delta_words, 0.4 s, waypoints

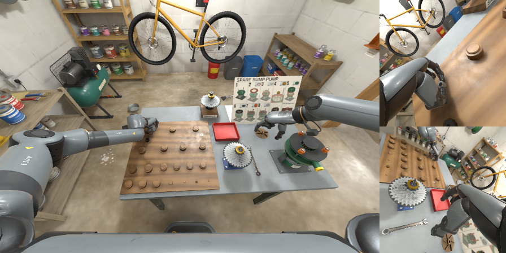R 357 499 377, 1 100 0, -80 1 61, 50, tips 16 1 124, 28 91 125, 6 44 75, -13 40 66. L -232 692 540, -1 100 0, -20 0 -98, 4, tips 17 -30 107, 25 -58 109, 6 -44 66, -13 -41 58. Base. Head 0 50. Camera 707, 0 77 64, 100 0 0

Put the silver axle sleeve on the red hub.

R right 0 close 1t500501500i500500500m500500500r500500500 L right 25 up 38 near 11 cw 2 close 4t501498500i500503498m500499501r500500502 B500500500 E500500
